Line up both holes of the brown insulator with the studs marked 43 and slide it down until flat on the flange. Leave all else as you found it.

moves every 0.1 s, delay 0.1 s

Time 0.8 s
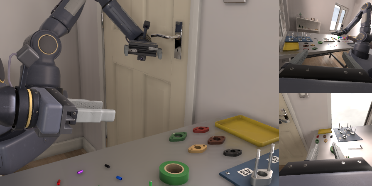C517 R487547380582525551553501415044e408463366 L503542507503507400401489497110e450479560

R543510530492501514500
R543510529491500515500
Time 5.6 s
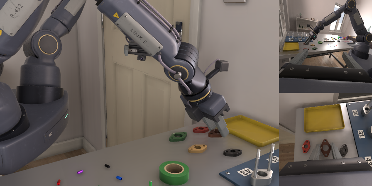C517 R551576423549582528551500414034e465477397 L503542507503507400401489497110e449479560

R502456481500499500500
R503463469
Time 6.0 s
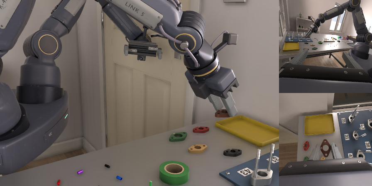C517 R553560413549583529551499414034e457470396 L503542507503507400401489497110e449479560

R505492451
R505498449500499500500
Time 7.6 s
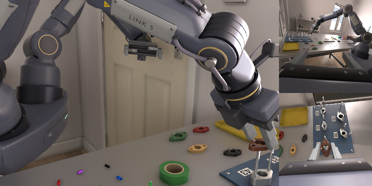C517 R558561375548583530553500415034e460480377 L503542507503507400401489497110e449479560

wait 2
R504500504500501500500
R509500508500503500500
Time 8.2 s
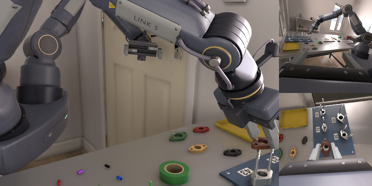C517 R560561377549583529550500414034e462481378 L503542507503507400401489497110e449479560

R504502503
R501502501
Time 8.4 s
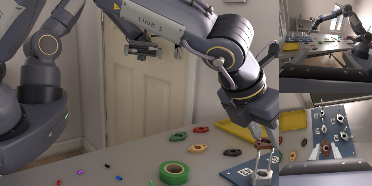C517 R562562378549583527548500412034e463481380 L503542507503507400401489497110e449479560

R499503500
R499504499
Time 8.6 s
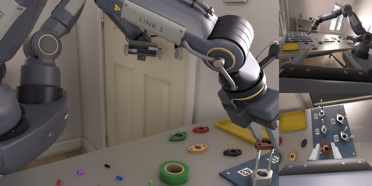C517 R562562378549583527548500412034e463482380 L503542507503507400401489497110e449479560

R499504500
R499504500
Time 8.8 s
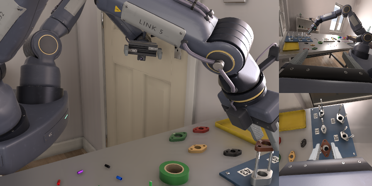C517 R562563378549583527548500412034e464482380 L503542507503507400401489497110e449479560

hold
hold
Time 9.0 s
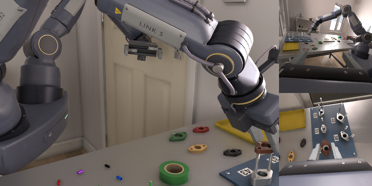C517 R562564378550583527548500412034e464482380 L503542507503507400401489497110e449479560

hold
R499504500
R499509500
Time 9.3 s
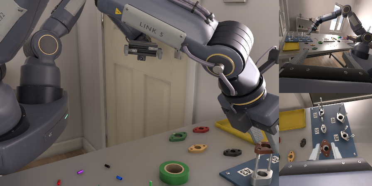C517 R562564378549583527548500412034e464482380 L503542507503507400401489497110e449479560

R499515500
R498518500
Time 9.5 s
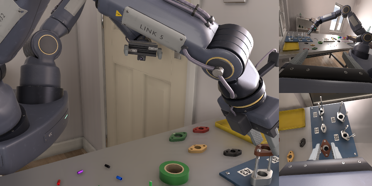C517 R562566378549583527548500412034e465483379 L503542507503507400401489497110e449479560

R499519500
R499518500
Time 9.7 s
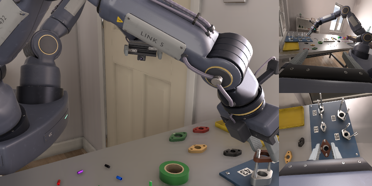C517 R562570378549583527548500412034e465485379 L503542507503507400401489497110e449479560

R499514500
R499511500
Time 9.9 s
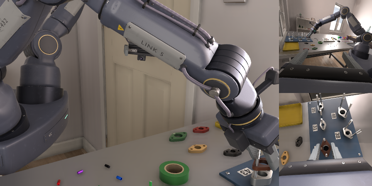C517 R562574378550583527548500412034e467487378 L503542507503507400401489497110e449479560

R499508500
R499505500
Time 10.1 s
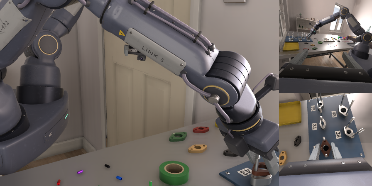C517 R562576378549583527548500412034e467488378 L503542507503507400401489497110e449479560

R499502500
hold
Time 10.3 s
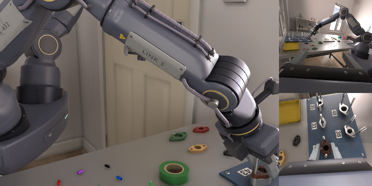C517 R562577378549583527548500412034e468488377 L503542507503507400401489497110e449479560

hold
R499501500500500500516
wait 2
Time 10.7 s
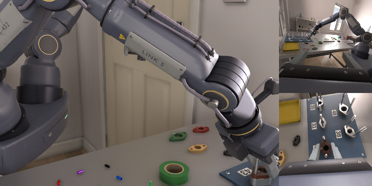C517 R562577378550582527548500412034e468488377 L503542507503507400401489497110e449479560

hold
hold
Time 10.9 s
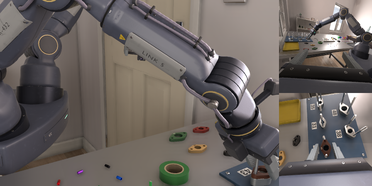C517 R562578378549583527548500412049e468489377 L503542507503507400401489497110e449479560

hold
R497496499
R493490497
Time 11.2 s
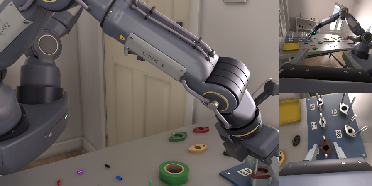C517 R562578378549583527548500412050e468489377 L503542507503507400401489497110e449479560

R488482494
R484475492
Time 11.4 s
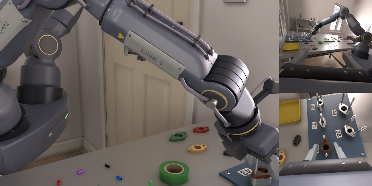C517 R561576378550582527548500412050e467487377 L503542507503507400401489497110e449479560

R481468490
R478464489
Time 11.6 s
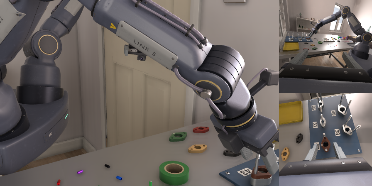C517 R558572376550582527548500412050e463483377 L503542507503507400401489497110e449479560

R477462488
R477464488
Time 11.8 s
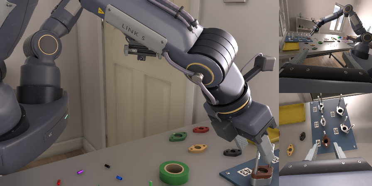C517 R554564374550582527548500412050e458478376 L503542507503507400401489497110e449479560

R481470490
R485477492
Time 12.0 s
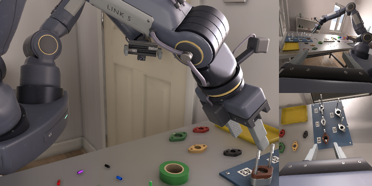C517 R550557371550582527548500412050e453474376 L503542507503507400401489497110e449479560

R491485496
R496494498
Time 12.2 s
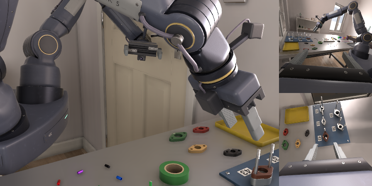C517 R546552369550582527548500412050e449471376 L503542507503507400401489497110e449479560

hold
R499499499
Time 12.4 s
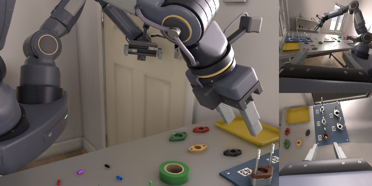C517 R546550369550583527548500412050e448471376 L503542507503507400401489497110e449479560

R499499500
hold
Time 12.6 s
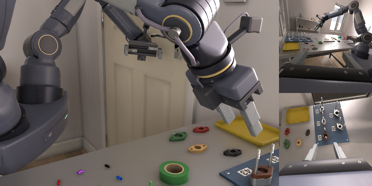C517 R546550369549583527548500412050e448471376 L503542507503507400401489497110e449479560

hold
hold
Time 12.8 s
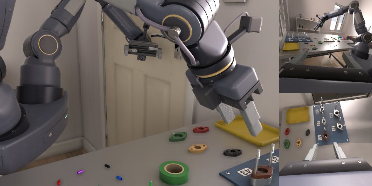C517 R546550369549583527548500412050e448471376 L503542507503507400401489497110e449479560

hold
hold
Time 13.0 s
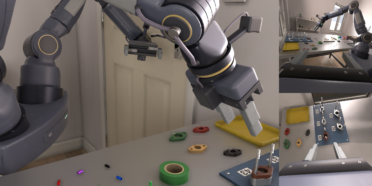C517 R546550369549583527548500412050e448471376 L503542507503507400401489497110e449479560

hold
hold
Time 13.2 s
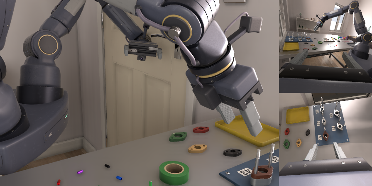C517 R546550369549583527548500412050e448471376 L503542507503507400401489497110e449479560

done
